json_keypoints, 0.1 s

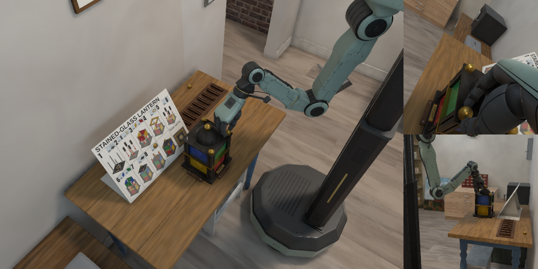R 373 352 221, 1 0 -100, 28 96 1, 8, tips 16 38 149, 25 75 151, 8 54 84, -13 50 75. Base. Camera -16 1113 1285, 34 -51 -79, -82 -57 1
{"arm": {"points": [372.3, 351.8, 340.6, 369.0, 339.0, 220.5, 376.9, 365.8, 220.6], "thumb": [15.9, 37.6, 149.0], "index": [24.9, 75.1, 150.7], "middle": [8.3, 54.2, 84.0], "ring": [-13.4, 50.0, 75.0]}, "base": [0.0, 0.0, 0.000]}

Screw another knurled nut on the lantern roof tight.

{"arm": {"points": [371.4, 351.4, 340.5, 369.3, 342.3, 220.4, 374.9, 361.5, 220.5], "thumb": [22.4, 42.1, 147.5], "index": [21.3, 70.8, 149.4], "middle": [8.3, 54.1, 83.6], "ring": [-13.4, 50.0, 74.7]}, "base": [-0.1, 0.0, 0.000]}
